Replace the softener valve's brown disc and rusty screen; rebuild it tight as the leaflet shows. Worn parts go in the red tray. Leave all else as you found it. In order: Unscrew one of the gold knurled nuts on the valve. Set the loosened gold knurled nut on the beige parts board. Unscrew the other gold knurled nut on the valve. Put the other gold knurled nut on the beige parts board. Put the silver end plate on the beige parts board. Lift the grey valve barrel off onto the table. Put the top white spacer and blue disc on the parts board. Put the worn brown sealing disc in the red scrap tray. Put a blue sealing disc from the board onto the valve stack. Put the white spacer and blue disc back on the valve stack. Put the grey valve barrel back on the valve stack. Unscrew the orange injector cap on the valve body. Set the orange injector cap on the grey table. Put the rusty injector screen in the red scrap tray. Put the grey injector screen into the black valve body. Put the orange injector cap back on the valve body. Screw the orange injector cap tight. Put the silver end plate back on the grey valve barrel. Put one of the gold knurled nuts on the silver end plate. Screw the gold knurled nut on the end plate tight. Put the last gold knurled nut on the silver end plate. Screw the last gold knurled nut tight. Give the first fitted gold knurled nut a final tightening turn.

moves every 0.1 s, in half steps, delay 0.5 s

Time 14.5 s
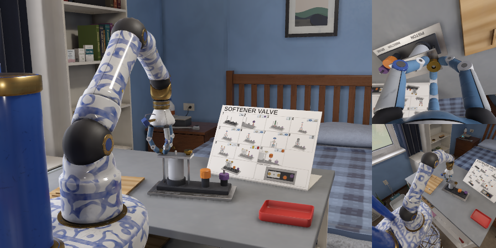C510 R479587597500600501448500586023t500480646i515510646m481509646e464490524

R498500501501380502500
R497500502501380502500t500517492i478488488m521492489
R497500502500382500500
R497500502500382500500
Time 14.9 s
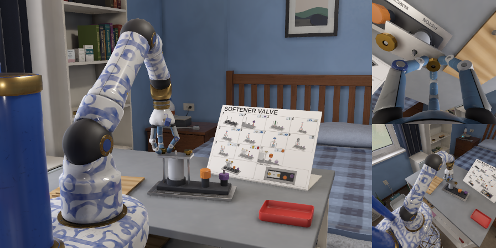C510 R479587597500600500401500513023t500480646i516509646m482509646e470491523

R497500502500388500500i476488486m519490489
R496500501501428502500
R496500501
hold
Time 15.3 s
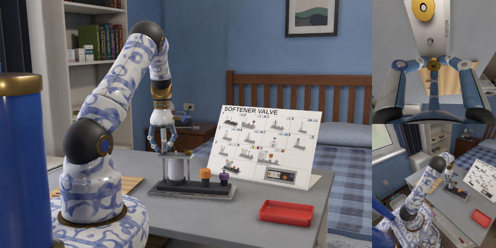C510 R479586597500600500435500424024t500480646i518508647m484510646e478493522

hold
R497500500t500508496i487494494m510494495
R499500498500504500500t500499500i499500500m501500500
R499500498500508500500i501500500m499501500
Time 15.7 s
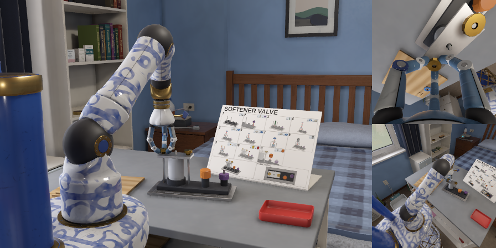C510 R479586597501600500492500400024t500481646i518509647m484511646e481495521

R499500498501518502500t500499500i501501500m499501500
R499500498501556502500t500499500i501501500m498501500
R500500500500596500500t500498500i501502500m498501500
R500500500500614500500t500494500i505504499m495502500
R502500499500618500500t500493500i504504499m495502500
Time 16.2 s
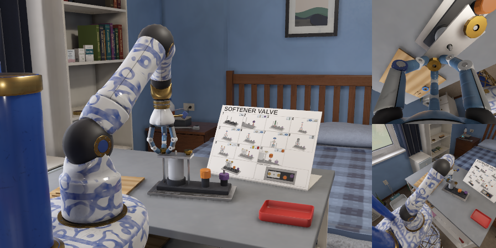C510 R479586597501600500492501400027t500479646i520510648m483512646e481494521

R502498499498618501500t500496500i503503499
R500498500498618501500
R500500500500618500500m498500500
R500500500500618500500
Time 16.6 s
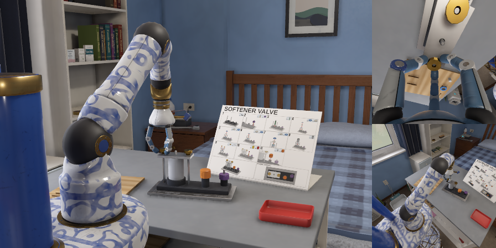C510 R479587597500600501437501422032t500476646i522511648m481513646e477492521

R500498500500618500500
R500500500500618500500
R500500500500618500500
R500500500498620501500
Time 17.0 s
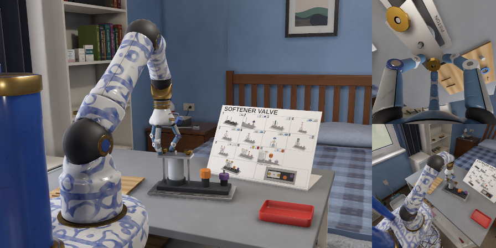C510 R479586597500600501400500499040t500472646i525514647m477514646e471491522

R500498500498620501500
R500500500500618500500
R500500500500616500500
R500498500500618500500
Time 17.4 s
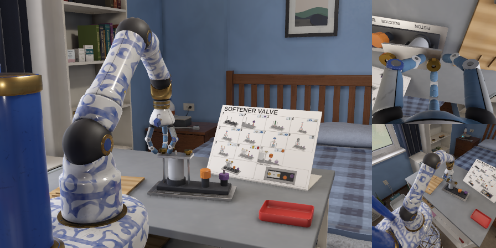C510 R479586597500600501428499569041t500472646i525514647m476514646e467490523

R500498500500618500500
R499500498500618500500
R499500498500618500500
R500500500500618500500
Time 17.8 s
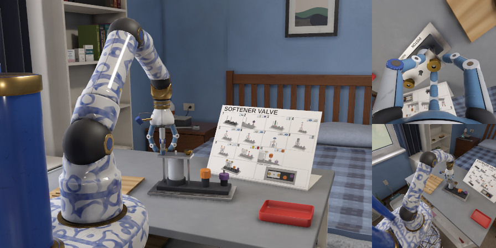C510 R479586597500600501519499598041t500472646i525514647m476514646e460489525

R500500500500618500500
R502500499500618500500
R502500499500618500500
R500500500500616500500
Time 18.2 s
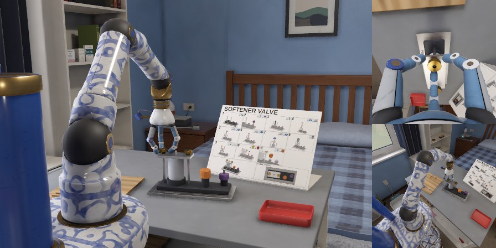C510 R478586597500600501582500557041t500472646i525514647m476514646e455490527

R498500501500618500500
R500500500500618500500
R499498498499618498500
R499498498499618498500
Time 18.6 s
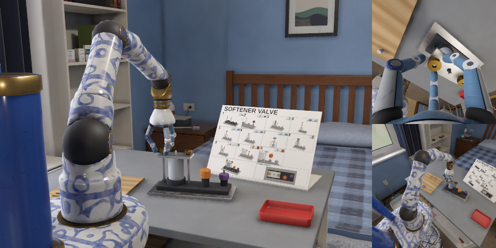C510 R479586597500600501596501473041t500472646i525514647m476514646e450491528

R500500500500618500500
R500500500500610500500
R500500500500568500500
R500500500500524500500
